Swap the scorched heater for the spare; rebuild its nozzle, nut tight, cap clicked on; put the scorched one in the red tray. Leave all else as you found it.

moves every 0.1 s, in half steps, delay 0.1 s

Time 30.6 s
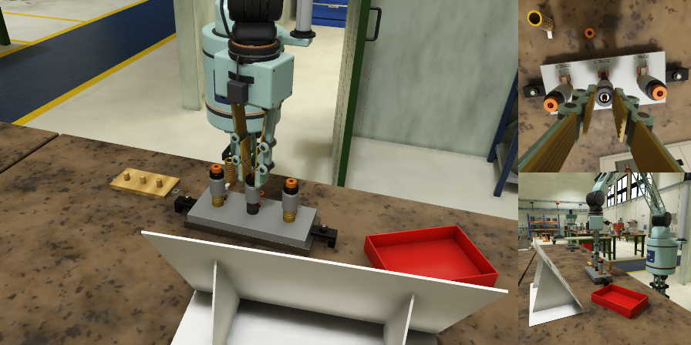C533 R499620438500600500591500459027e493450520

R500500500500416500500
R500500500500416500500
R500500500500418500500
R500500500500418500500
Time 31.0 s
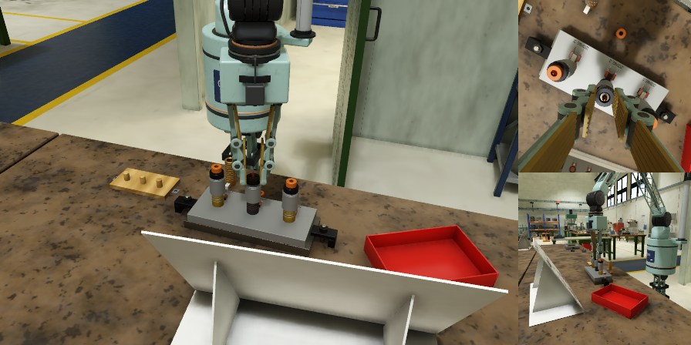C533 R499620438500600500598500519027e493450520

R500500500500416500500
R500500500500416500500
R500500500500418500500
R500500500500418500500
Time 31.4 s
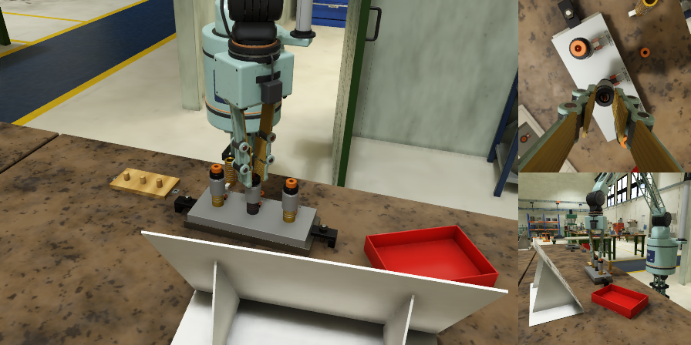C533 R499619438500600500569500572027e493450520

R500500500500416500500
R500500500500416500500
R500500500500418500500
R500500500500418500500
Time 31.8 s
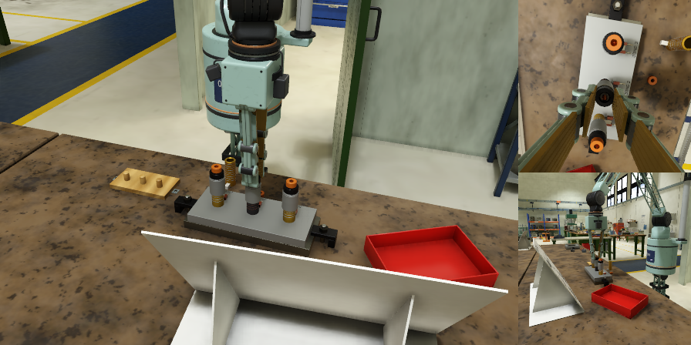C533 R499619438500600500515500599027e493450520

R499500499500416500500
R499500499500416500500
R500500500500418500500
R500500500500418500500
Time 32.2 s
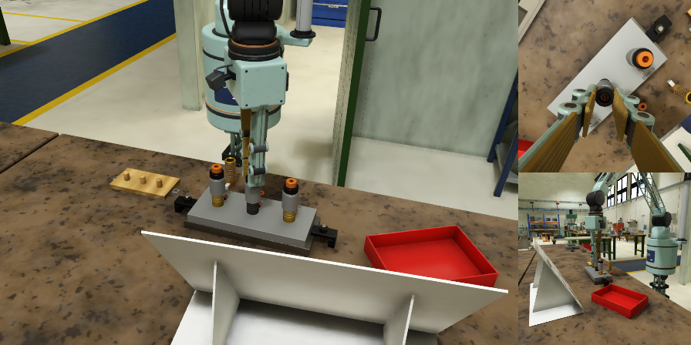C533 R499619438500600500456500590027e493450520

R500500500500418500500
R499500499500416500500
R499500499500420500500
R499500499500434500500
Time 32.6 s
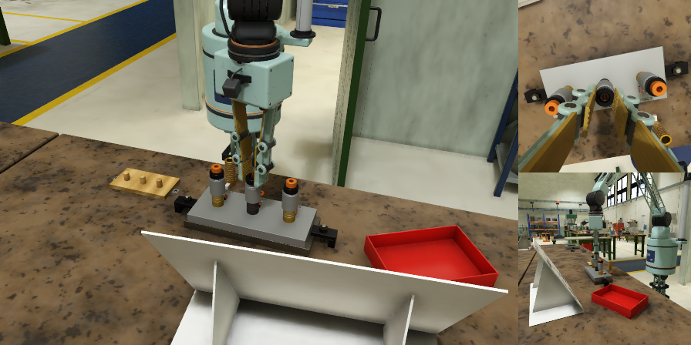C533 R499619438500600500413500549027e493450520

R500500500500452500511
R500500500500474500500
hold
hold
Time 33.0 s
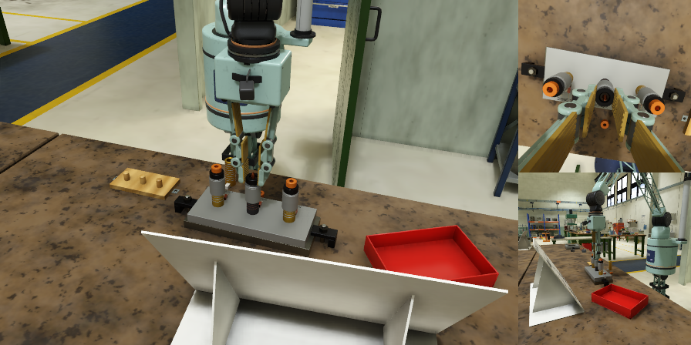C533 R499619438500600500404500527036e493450520

hold
hold
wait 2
R500500500500534500500
R500500500500568500500
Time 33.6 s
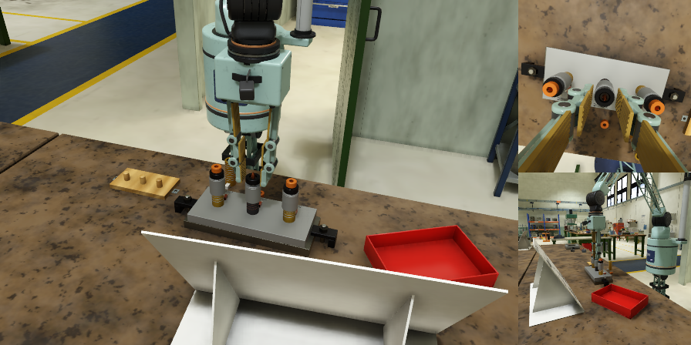C533 R499619438500600500405500530038e493450520

R500500500500582500500
R500500500500584500500
R500500500500584500500
R500500500500584500500
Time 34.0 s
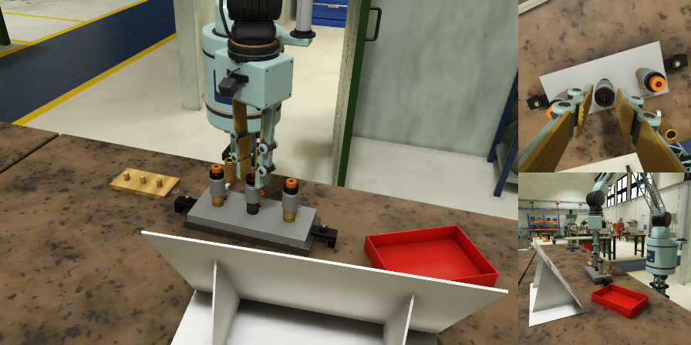C533 R499619438500600500438500579038e493450520

R500500500500582500500
R500500500500582500500
R500500500500582500500
R500500500500582500500
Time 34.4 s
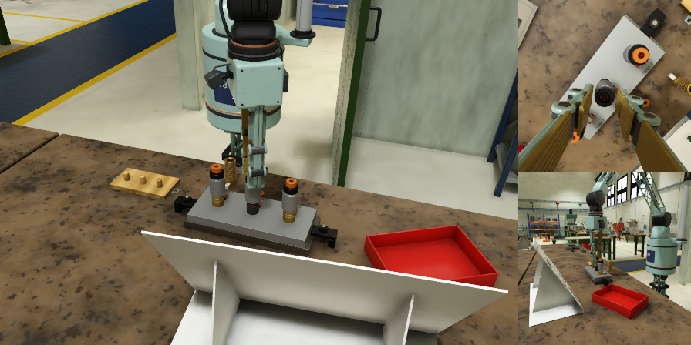C533 R499619438500600500495500600038e493450521

R500500500500584500500
R500500500500584500500
R500500500500584500500
R500500500500582500500
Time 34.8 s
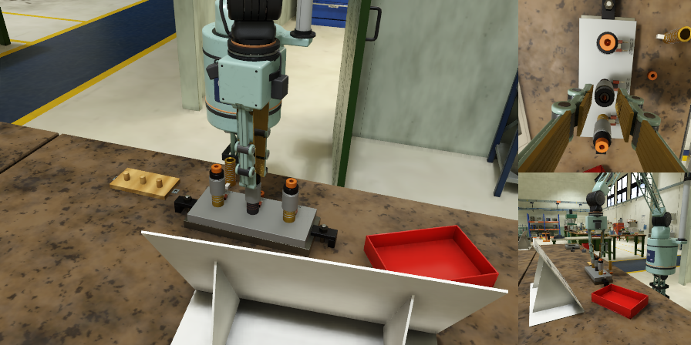C533 R499619438500600500553500585038e493450521

R500500500500582500500
R500500500500582500500
R500500500500582500500
R500500500500582500500
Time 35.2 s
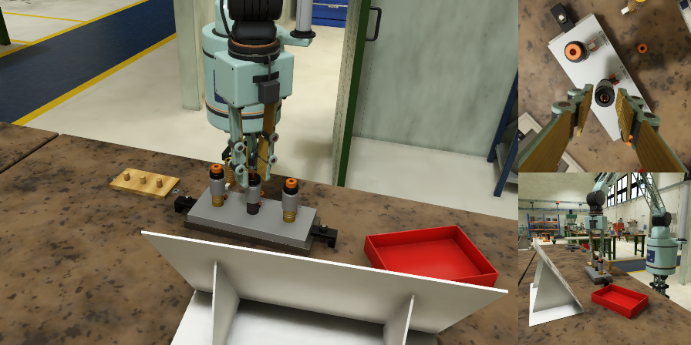C533 R499619438500600500592500539038e493450521

R500500500500584500500
R500500500501584499500
R500500500501582499500
R499500499500582500500
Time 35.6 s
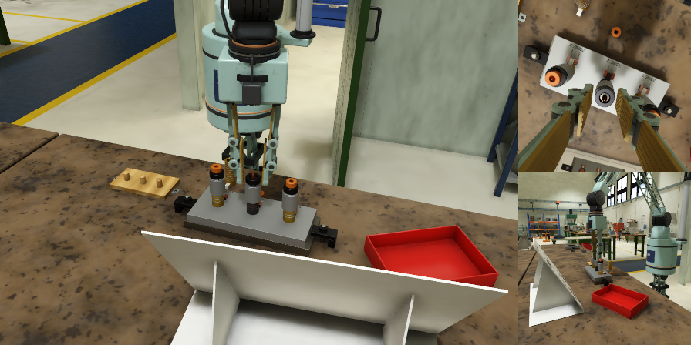C533 R499619438500600500598500479038e493450520

R500500500500584500500
R500500500500584500500
R500500500500582500500
R500500500500582500500
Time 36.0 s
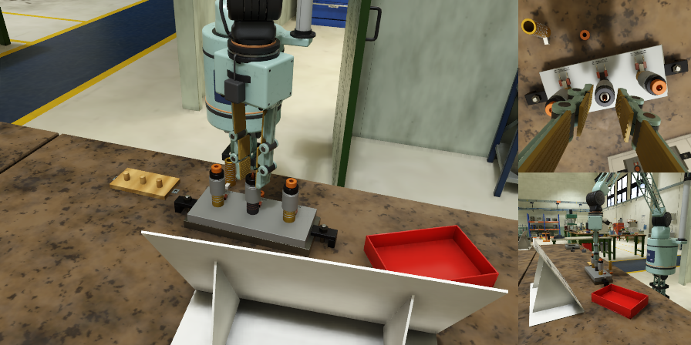C533 R498619438500600500573500432038e493450520

R500500500500582500500
R500500500500582500500
R500500500500582500500
R500500500500584500500
